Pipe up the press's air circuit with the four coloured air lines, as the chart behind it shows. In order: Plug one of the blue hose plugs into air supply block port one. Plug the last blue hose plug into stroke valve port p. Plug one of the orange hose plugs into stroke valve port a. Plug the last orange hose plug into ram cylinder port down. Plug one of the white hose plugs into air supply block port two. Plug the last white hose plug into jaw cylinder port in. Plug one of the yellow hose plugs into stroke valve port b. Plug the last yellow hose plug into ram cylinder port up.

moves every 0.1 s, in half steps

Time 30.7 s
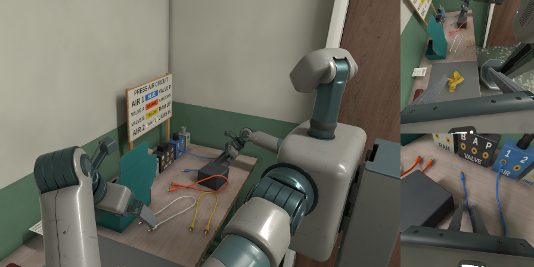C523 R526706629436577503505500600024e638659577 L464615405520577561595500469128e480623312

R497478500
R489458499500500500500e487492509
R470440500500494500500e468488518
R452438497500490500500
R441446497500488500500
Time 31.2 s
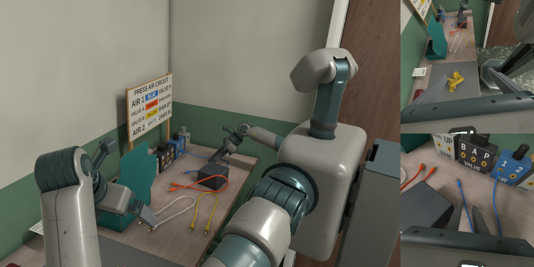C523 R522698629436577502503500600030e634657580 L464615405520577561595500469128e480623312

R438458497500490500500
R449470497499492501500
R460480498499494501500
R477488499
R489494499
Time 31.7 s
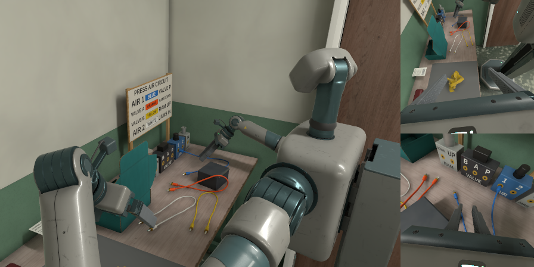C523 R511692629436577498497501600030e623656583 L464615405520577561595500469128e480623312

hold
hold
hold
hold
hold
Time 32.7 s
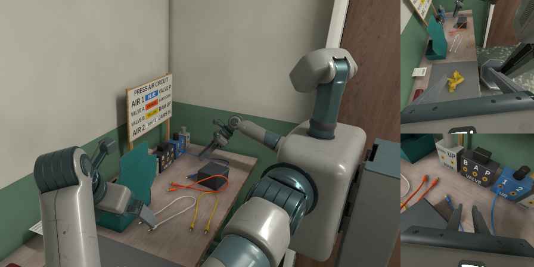C523 R510691629436577498497501600030e623656583 L464615405520577561595500469128e480623312

hold
hold
hold
hold
hold
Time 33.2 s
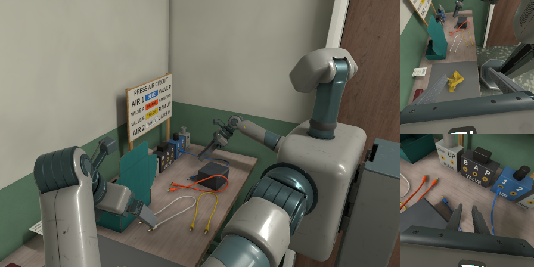C523 R510691629436577498497501600030e623656583 L464615405520577561595500469128e480623312

hold
hold
hold
hold
hold
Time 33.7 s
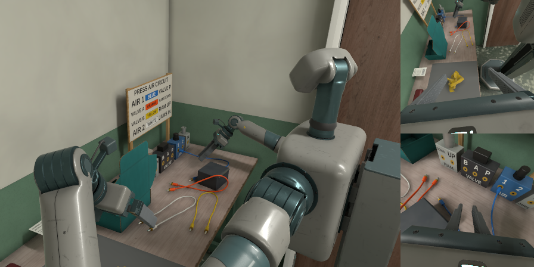C523 R510691629436577498497501600030e623656583 L464615405520577561595500469128e480623312

hold
hold
hold
hold
hold
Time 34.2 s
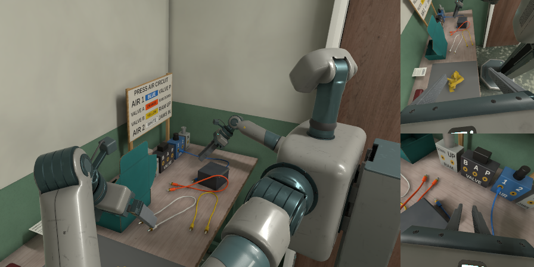C523 R510691629436577498497501600030e623656583 L464615405520577561595500469128e480623312

hold
hold
hold
hold
hold
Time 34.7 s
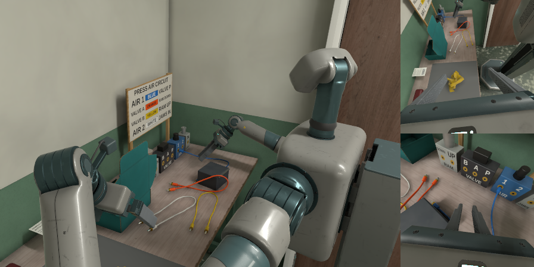C523 R510691629436577498497501600030e623656583 L464615405520577561595500469128e480623312

hold
hold
hold
hold
R516498499503486495490
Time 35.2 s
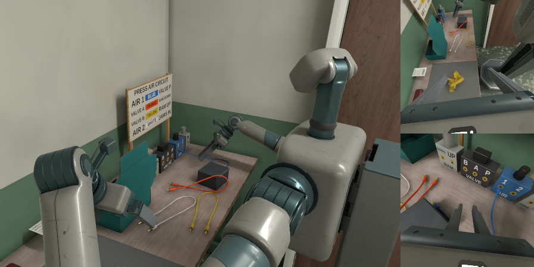C523 R510691629436577498497501600030e623656583 L464615405520577561595500469128e480623312

R528498499503472489500
R540498499502464485500
R543500499502462485500
R544504498504460483500
R544508495504460483500
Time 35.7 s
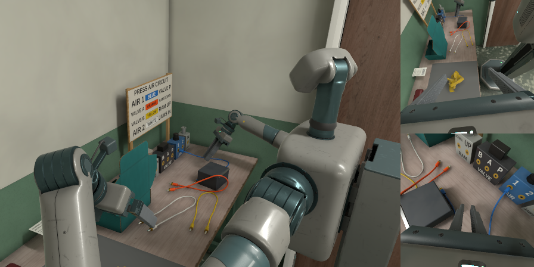C523 R519692629447583484470500595020e621650587 L464615405520577561595500469128e480623312

R541512492507460483500
R540516491507462483500
R536522489508462485500
R530526486508462485500
R525530486511460485500
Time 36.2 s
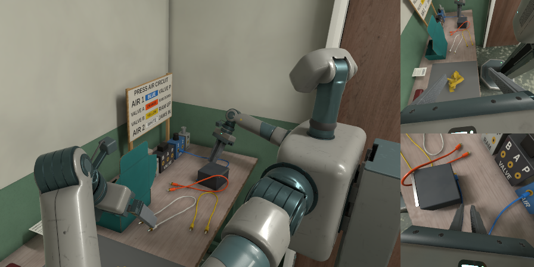C523 R526697627463590476444500583020e617646589 L464615405520577561595500469128e480623312

R519532485509462486500
R512538486508472490500
R504540486505482493500
R501538486
R499530490e488520489
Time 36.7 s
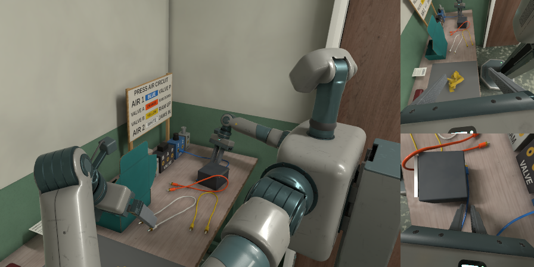C523 R528705624473593474430500572020e613647589 L464615405520577561595500469128e480623312

R500520494e492516491
hold
hold
R500498500500500500480
hold
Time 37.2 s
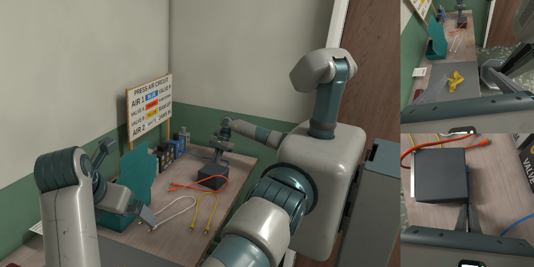C523 R527707624473593474431500572005e612648588 L464615405520577561595500469128e480624312

hold
R501498499
hold
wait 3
R499494501500516500500
R497488505500530500500
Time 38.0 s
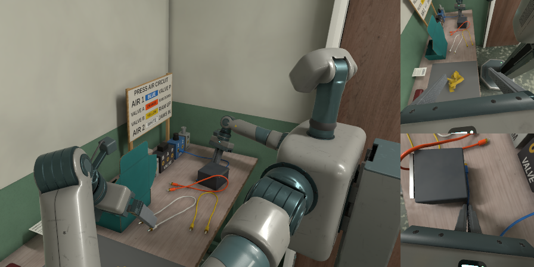C523 R527707624472593475434500575005e613649588 L464615405520577561595500469128e480624312

R494486508501542501500
R494486511501544501500
R492490512501546501500
R492492515499546501500
R492498515499546501500
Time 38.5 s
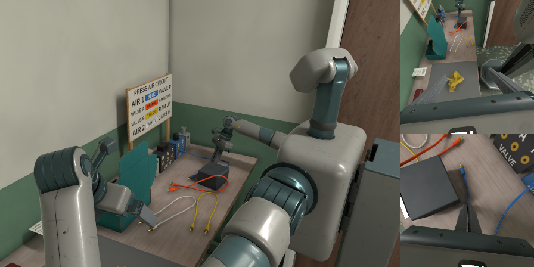C523 R525705627465593486463500593005e618650587 L464615405520577561595500469128e480624312

R492498515501544501500
R494504514501544501500
R492504512501544501500
R495508512500546500500
R495510510500542500511e499520487
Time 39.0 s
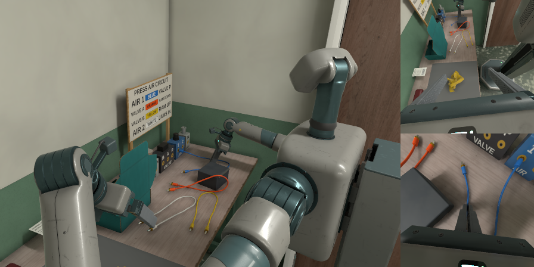C523 R523706630463593499496500600005e621652586 L464615405520577561595500469128e480623312

R498506507500530500500
hold
hold
hold
hold
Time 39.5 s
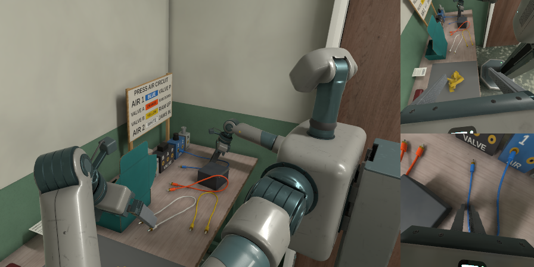C523 R523707630463593502505500600016e621654585 L464615405520577561595500469128e480624312

hold
hold
hold
hold
hold
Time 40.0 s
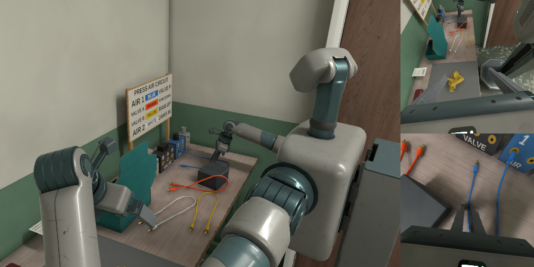C523 R523707630463593502505500600016e621654585 L464615405520577561595500469128e480624312

hold
hold
hold
hold
hold
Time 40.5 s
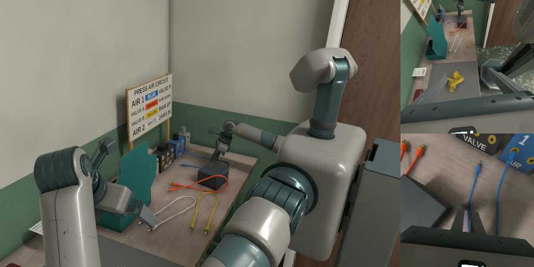C523 R523707630463593502505500600016e621654585 L464615405520577561595500469128e480624312

hold
hold
hold
hold
hold
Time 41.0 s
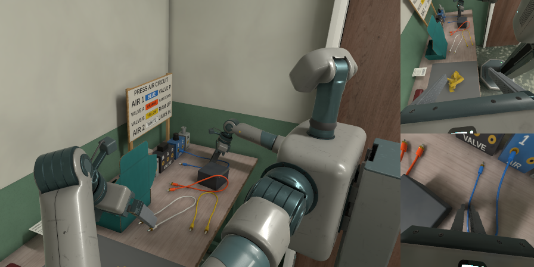C523 R523707630463593502505500600016e621654585 L464615405520577561595500469128e480624312

hold
hold
hold
hold
hold
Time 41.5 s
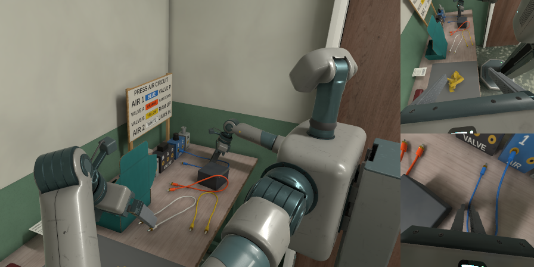C523 R523707630463593502505500600016e621654585 L464615405520577561595500469128e480624312

hold
hold
hold
hold
hold
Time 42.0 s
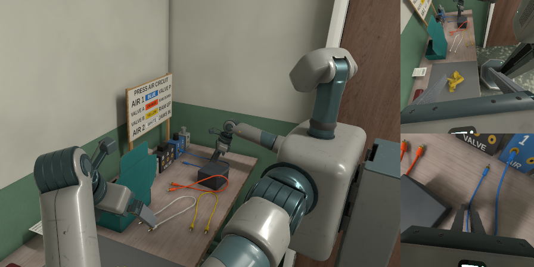C523 R523707630463593502505500600016e621654585 L464615405520577561595500469128e480624312

hold
hold
hold
hold
hold
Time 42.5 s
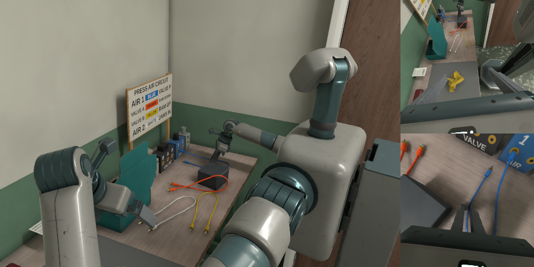C523 R523707630463593502505500600016e621654585 L464615405520577561595500469128e480624312

hold
hold
hold
hold
hold
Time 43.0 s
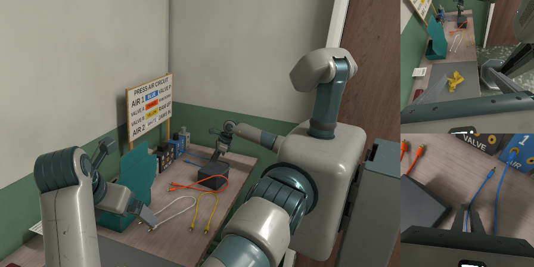C523 R523707630463593502505500600016e621654585 L464615405520577561595500469128e480624312

hold
hold
hold
hold
hold
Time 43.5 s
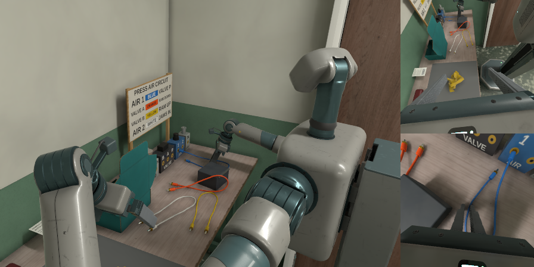C523 R523707630463593502505500600016e621654585 L464615405520577561595500469128e480624312

hold
hold
hold
hold
hold
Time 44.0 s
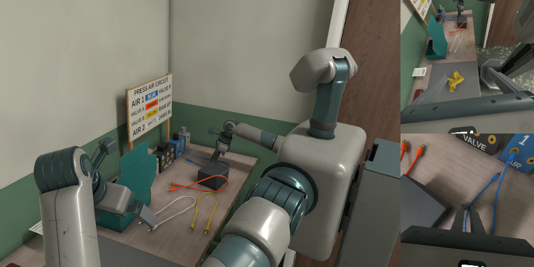C523 R523707630463593502505500600016e621654585 L464615405520577561595500469128e480624312

hold
hold
hold
hold
hold
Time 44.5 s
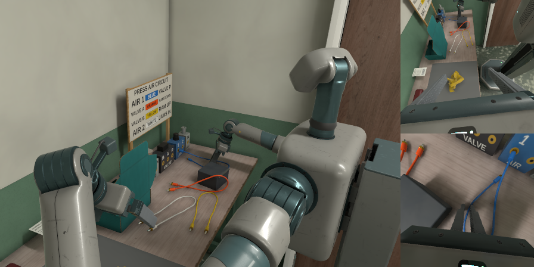C523 R523707630463593502505500600016e621654585 L464615405520577561595500469128e480624312

hold
hold
hold
hold
hold
